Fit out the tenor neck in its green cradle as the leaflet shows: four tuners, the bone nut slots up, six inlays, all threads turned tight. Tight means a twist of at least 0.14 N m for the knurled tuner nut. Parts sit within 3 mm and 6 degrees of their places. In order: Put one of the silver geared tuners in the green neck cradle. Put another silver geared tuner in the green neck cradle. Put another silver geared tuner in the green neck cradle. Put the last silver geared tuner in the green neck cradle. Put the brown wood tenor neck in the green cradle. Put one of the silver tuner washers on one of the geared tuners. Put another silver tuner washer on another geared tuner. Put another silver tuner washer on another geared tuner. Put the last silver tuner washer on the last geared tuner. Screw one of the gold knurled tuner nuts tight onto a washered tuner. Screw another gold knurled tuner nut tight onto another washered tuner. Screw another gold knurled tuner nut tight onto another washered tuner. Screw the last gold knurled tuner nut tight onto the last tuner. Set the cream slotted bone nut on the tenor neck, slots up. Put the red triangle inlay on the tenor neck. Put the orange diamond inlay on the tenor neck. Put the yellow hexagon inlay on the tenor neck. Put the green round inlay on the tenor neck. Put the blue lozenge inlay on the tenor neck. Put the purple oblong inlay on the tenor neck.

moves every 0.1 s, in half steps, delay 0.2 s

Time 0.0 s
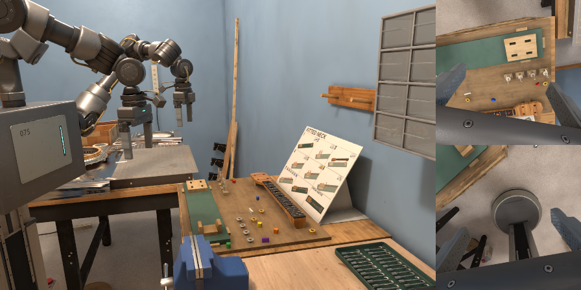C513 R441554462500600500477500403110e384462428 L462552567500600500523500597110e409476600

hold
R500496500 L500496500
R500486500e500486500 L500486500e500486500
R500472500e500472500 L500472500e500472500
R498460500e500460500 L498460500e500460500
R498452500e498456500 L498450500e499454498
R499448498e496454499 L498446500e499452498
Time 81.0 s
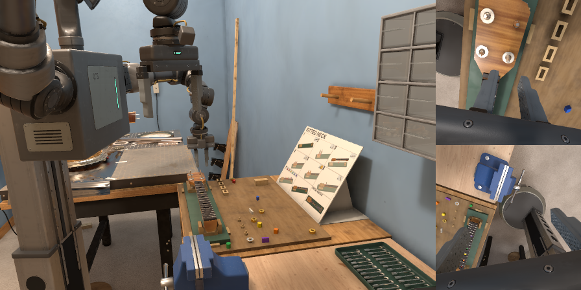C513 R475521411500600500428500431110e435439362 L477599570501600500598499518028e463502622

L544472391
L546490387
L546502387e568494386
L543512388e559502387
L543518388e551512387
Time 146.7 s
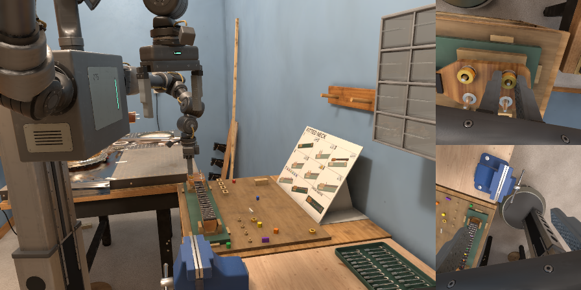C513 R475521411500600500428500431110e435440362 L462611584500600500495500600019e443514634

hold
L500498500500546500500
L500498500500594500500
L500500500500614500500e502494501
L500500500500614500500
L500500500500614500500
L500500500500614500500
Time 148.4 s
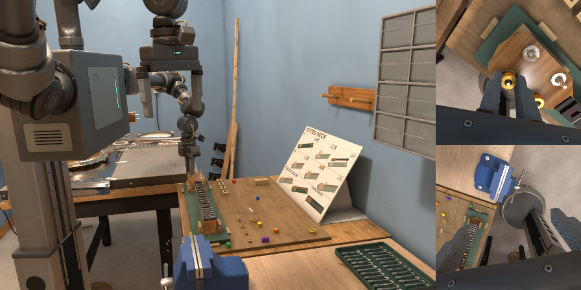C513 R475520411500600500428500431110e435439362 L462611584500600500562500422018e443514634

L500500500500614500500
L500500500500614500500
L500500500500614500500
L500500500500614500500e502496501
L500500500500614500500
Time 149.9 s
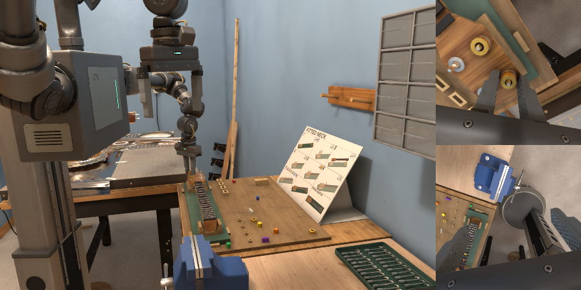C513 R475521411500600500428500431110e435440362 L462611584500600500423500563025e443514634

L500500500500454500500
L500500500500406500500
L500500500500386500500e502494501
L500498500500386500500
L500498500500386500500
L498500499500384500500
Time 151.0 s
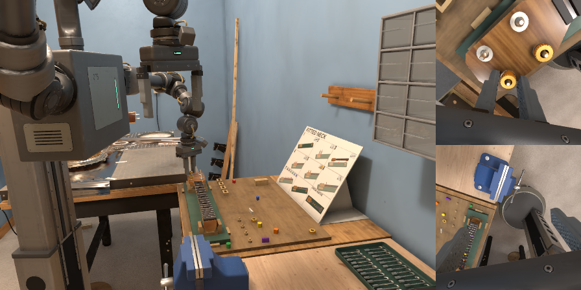C513 R475521411500600500428500431110e435440362 L462611584500600500430500428025e442514635

L500500500500386500500
L500500500500386500500e504498495
L500500500502384501500
L500500500500386500500
L500500500500386500500
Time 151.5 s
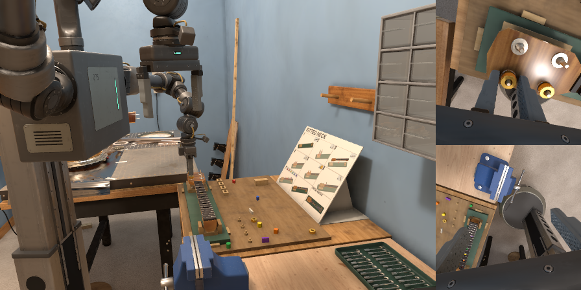C513 R475521411500600500428500431110e435440362 L462611584500600500536500407025e442514635

L500498500500384500500
L498500499500386500500e504494500
L498500499500386500500
L500500500500386500500
L500500500500384500500
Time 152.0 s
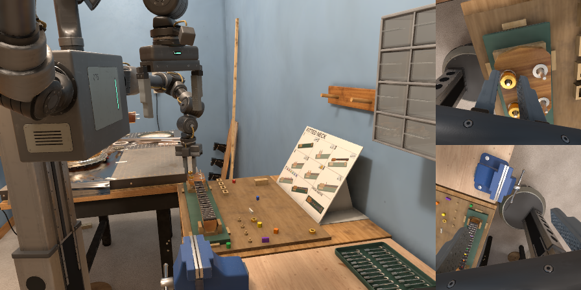C513 R475521411500600500428500431110e435440362 L462611584500600500599500486025e442514634

L500500500500384500500
L500498500500386500500
L500500500500386500500e504494500
L500500500500386500500
L500500500500394500500
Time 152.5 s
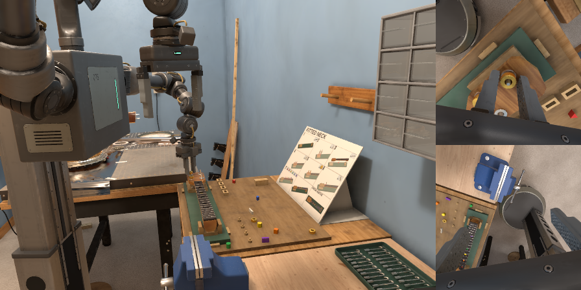C513 R475521411500600500428500431110e435440362 L462611584500600500562500578025e442514634

L500500500500432500500
L500498500
L500498500498496499500
L500500500498500499474
hold
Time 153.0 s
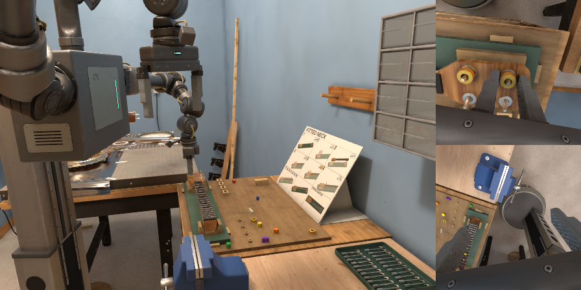C513 R475521411500600500428500431110e435440362 L462611584500600501495499600025e443514634

hold
hold
hold
hold
L498500499500546500500
L498500499500594500500
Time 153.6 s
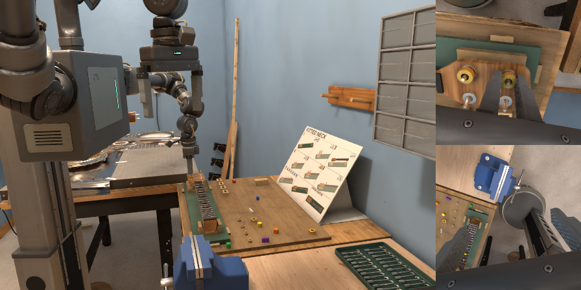C513 R475521411500600500428500431110e435440362 L462611584500600500495500600019e442514635

L500500500500614500500e504496495
L500500500502614501500
L500500500502614501500
L500500500500614500500
L499500502500614500500
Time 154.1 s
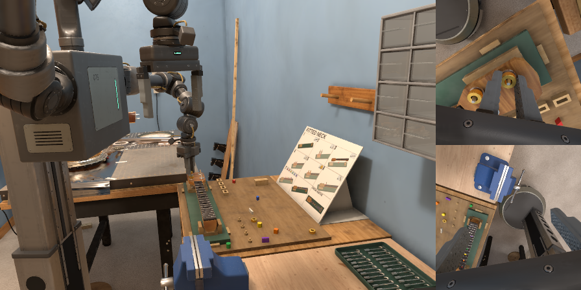C513 R475521411500600500428500431110e435440362 L462611584500600500564500577019e443513634

L499500502500614500500e501498498
L499500502500614500500
L500500500502614501500
L500500500502616501500
L500500500500616500500e504498497
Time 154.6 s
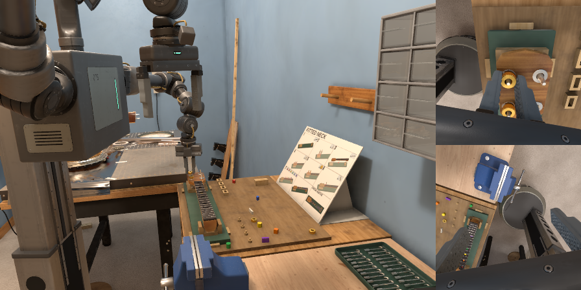C513 R475521411500600500428500431110e435440362 L462611584500600499599500484019e442514635

L499500502500616500500
L499500502500614500500
L500500500500614500500
L500500500500614500500e503498499
L500500500501616498500
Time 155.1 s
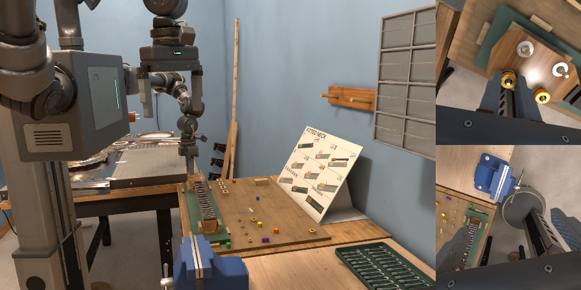C513 R475521411500600500428500431110e435440362 L462611584500600500535500406019e442514634

L500500500500616500500
L500500500500614500500e500500500
L500500500500614500500
L500500500500614500500
L500500500500616500500e503496499
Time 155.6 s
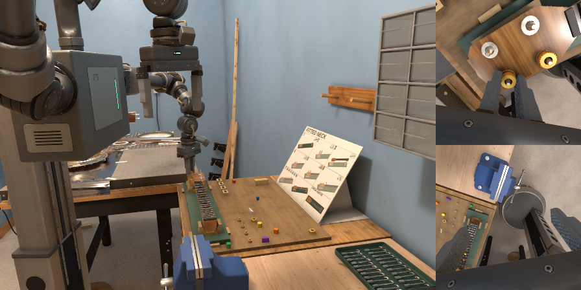C513 R475521411500600500428500431110e435440362 L462611584500600500436500423019e443514634

L500500500500614500500
L500500500500614500500
L500500500500614500500
L500500500500606500510
L500500500500568500507
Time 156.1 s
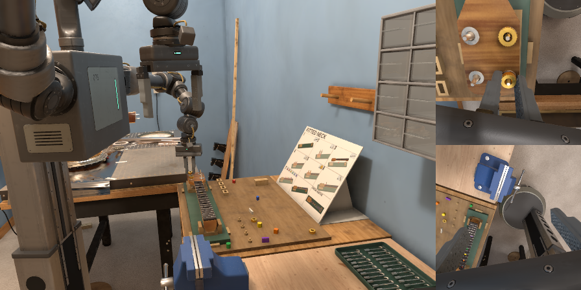C513 R475521411500600500428500431110e435440362 L462611584500600500401500517019e443514634

hold
L500500500500504500500
hold
hold
hold
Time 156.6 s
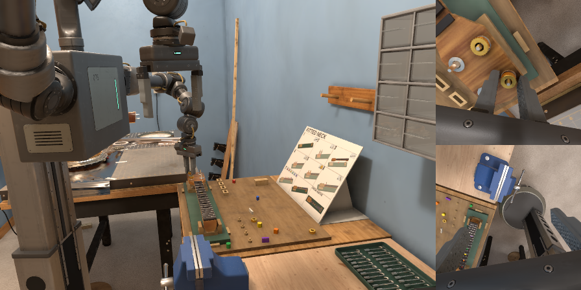C513 R475521411500600500428500431110e435440362 L462611584500600500423500563026e442514634

hold
L500500500500454500500e504496497
L500500500500408500500
L500500500500386500500
L500500500500384500500e499498502
L498500499500384500500
L500500500500386500500
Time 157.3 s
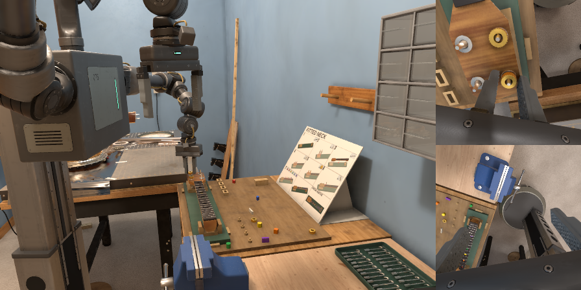C513 R475521411500600500428500431110e435440362 L462611584500600500401500515026e442514634

L500500500500386500500
L500500500500386500500e503494499
L498500499501386498500
L500498500501386498500
L500498500500386500500
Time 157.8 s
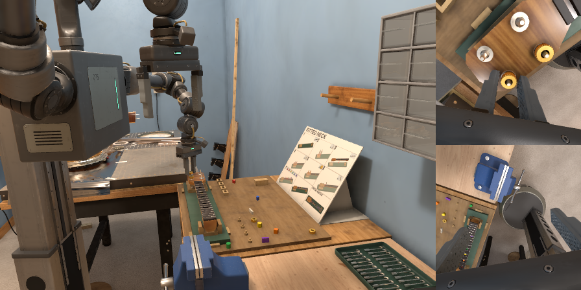C513 R475521411500600500428500431110e435440362 L462611584500600500438500422026e442514634

L500500500499384502500
L500500500500384500500
L500500500500386500500e503496499
L500500500500386500500
L500500500500386500500
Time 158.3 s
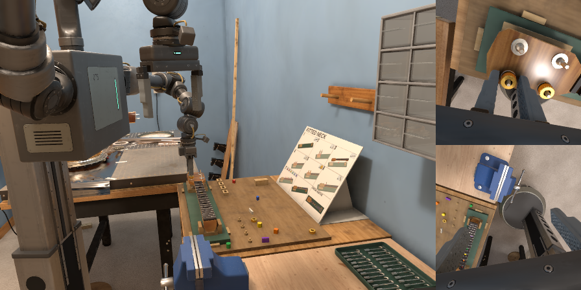C513 R475521411500600500428500431110e435440362 L462611584500600500537500407026e442514635

L498500499500386500500
L500500500500384500500
L500500500500386500500e505494498
L500500500500386500500
L501500498500384500500
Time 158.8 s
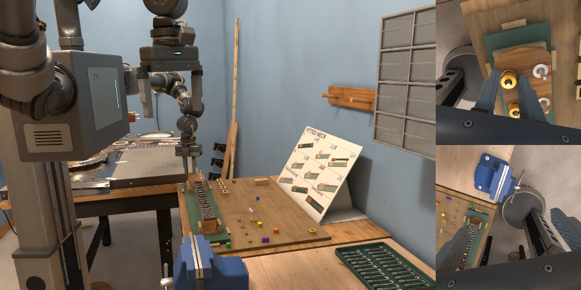C513 R475521411500600500428500431110e435440362 L462611584500600500599500485026e442514635

L498500499499386502500
L500498500500386500500
L500500500500386500500
L500500500500384500500e503498499
L500500500500392500500
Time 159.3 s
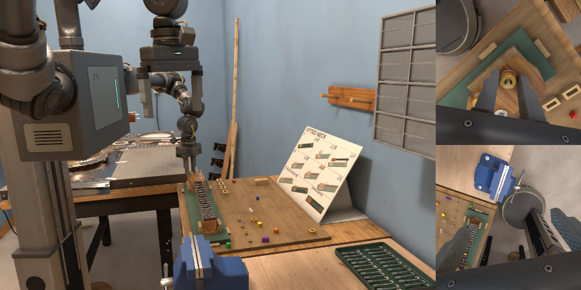C513 R475521411500600500428500431110e435440362 L462611584500600500563500578026e442514634

L500498500500432500500
L498500499500474500500
hold
L500500500500500500474
hold
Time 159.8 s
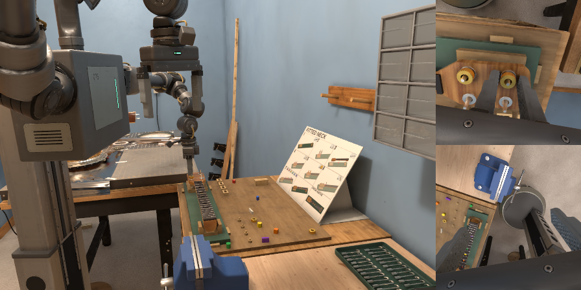C513 R475521411500600500428500431110e435440362 L462611584500600500495500600026e442514634

hold
hold
hold
hold
L500500500500548500500
L500500500500594500500e503496499
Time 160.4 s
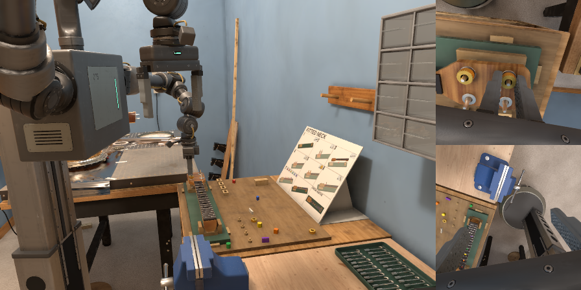C513 R475521411500600500428500431110e435440362 L462611584500600500495500600018e442514634

L500500500500614500500
L500500500500614500500
L500500500500616500500
L500500500500614500500
L500500500500614500500e502494501
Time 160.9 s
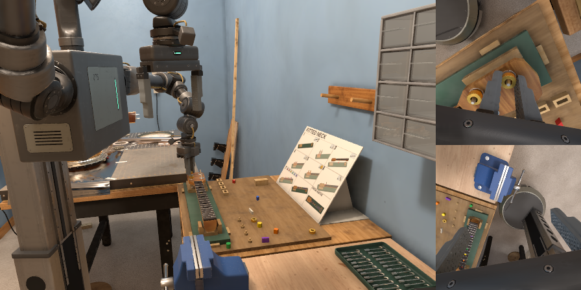C513 R475521411500600500428500431110e435440362 L462611584500600500564500577018e442514634

L500500500500614500500
L500500500500614500500
L500500500500616500500
L500500500500616500500
L500500500500614500500e504498497
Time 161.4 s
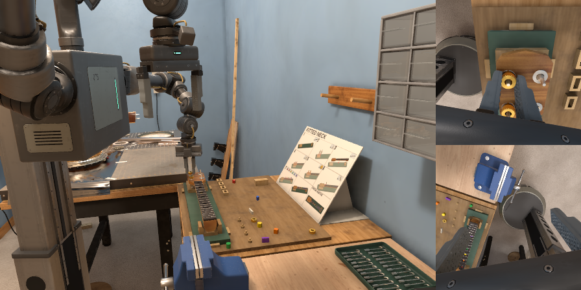C513 R475521411500600500428500431110e435440362 L462611584500600500599500484018e442514634

L500500500500614500500
L500500500501614498500
L500500500501614498500
L500500500500616500500e503498499
L500500500500616500500
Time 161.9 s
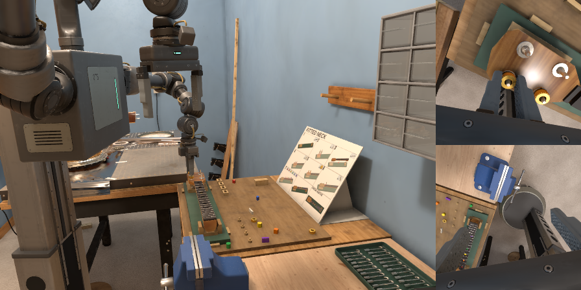C513 R475521411500600500428500431110e435440362 L462611584500600499535500406018e442514635

L500500500500614500500
L500500500501614498500
L500500500501614498500e503496499
L500500500500614500500
L500500500500614500500
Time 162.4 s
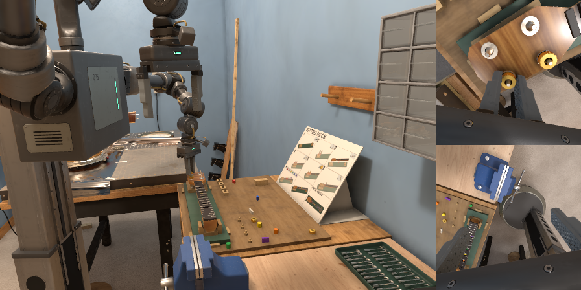C513 R475521411500600500428500431110e435440362 L462611584500600500436500423018e442514635

L500500500500614500500
L500500500500614500500
L500500500500616500500e503498499
L500500500501608498510
L500500500500568500507
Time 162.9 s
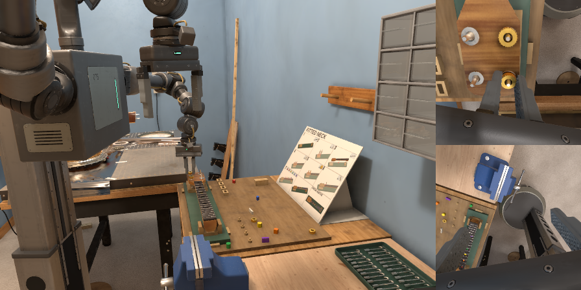C513 R475521411500600500428500431110e435440362 L462611584500600500401500517018e442514634

L500500500500526500500
hold
hold
hold
L500500500500452500500
